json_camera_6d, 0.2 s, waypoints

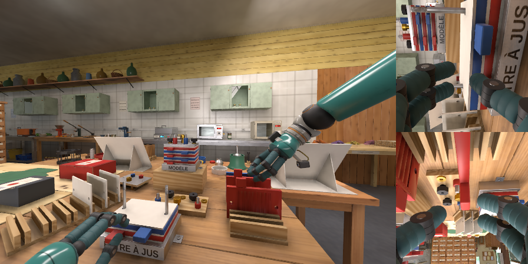R 170 122 405, -69 70 17, -20 4 -98, 30, tips 0 -24 145, 12 23 146, -12 23 146. L -164 201 266, 18 12 98, -6 99 -11, 14, tips 0 16 146, 12 -15 147, -12 -15 147. Base. Head 1 1. Camera 291, 0 -100 -3
{"right": {"position": [0.170, 0.122, 0.405], "rotation": [0.693, 0.712, -0.110, -0.196, 0.039, -0.980], "gripper": 0.030, "thumb": [0.000, -0.024, 0.145], "index": [0.012, 0.023, 0.146], "middle": [-0.012, 0.023, 0.146]}, "left": {"position": [-0.164, 0.201, 0.266], "rotation": [0.983, 0.034, -0.182, -0.055, 0.992, -0.111], "gripper": 0.014, "thumb": [0.000, 0.016, 0.146], "index": [0.012, -0.015, 0.147], "middle": [-0.012, -0.015, 0.147]}, "base": [0.000, 0.000, 0.000], "head": [0.014, 0.025]}

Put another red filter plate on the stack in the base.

{"right": {"position": [0.160, 0.131, 0.404], "rotation": [0.694, 0.712, -0.109, -0.195, 0.040, -0.980], "gripper": 0.026, "thumb": [0.000, -0.021, 0.145], "index": [0.012, 0.019, 0.146], "middle": [-0.012, 0.019, 0.146]}, "left": {"position": [-0.165, 0.189, 0.270], "rotation": [0.971, 0.103, -0.217, -0.138, 0.979, -0.150], "gripper": 0.030, "thumb": [0.000, 0.024, 0.146], "index": [0.012, -0.023, 0.147], "middle": [-0.012, -0.023, 0.147]}, "base": [0.000, 0.000, 0.000], "head": [0.014, 0.025]}
